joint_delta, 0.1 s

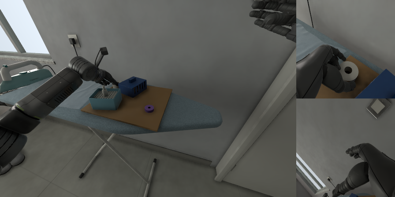R joints 79 43 -4 113 -111 51 -94, 555 -213 1202, 31 94 11, 88 -33 35, 96, tips 15 -12 123, 21 106 124, 4 106 125, -13 107 122, -28 104 102. L joints 104 37 -64 71 53 -65 87, 796 235 917, 43 -51 -74, -77 -64 0, 41, tips 15 -9 124, 15 -87 126, 6 -43 74, -10 -40 66, -22 -39 60. Torso joints 99. Camera 251 7 1177, 83 8 -55, 8 -100 -3

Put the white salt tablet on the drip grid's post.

L498498499498497503501494t500496500i500504500m500500500r500500501l500500501
